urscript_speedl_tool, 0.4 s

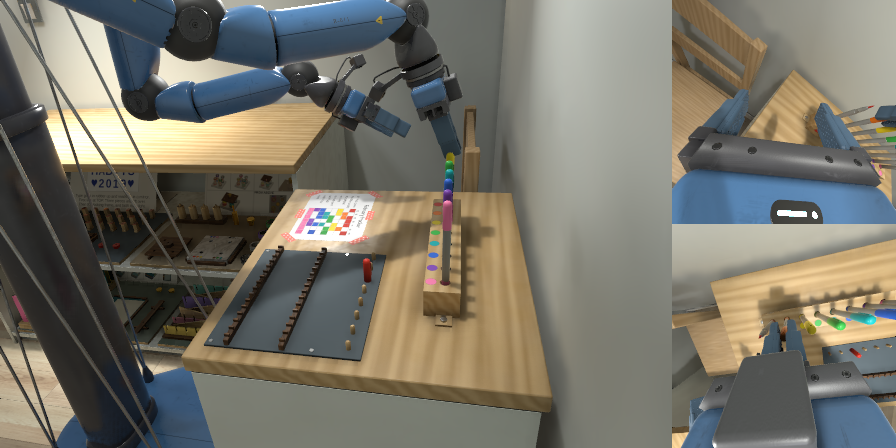R 172 299 791, 33 94 -7, -23 0 -97, 11. L 98 323 987, 84 54 -1, 18 -29 -94, 94. Base. Camera 1273, -4 48 88, 100 9 0

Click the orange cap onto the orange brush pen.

speedl(in_tool([-0.006, 0.000, 0.012, 0.00, 0.00, 0.00]), a=5) # right
rq_move(255) # right
speedl(in_tool([0.000, 0.000, 0.000, 0.00, 0.00, 0.00]), a=5) # left
rq_move(0) # left
set_base([0.000, 0.000, 0.000])
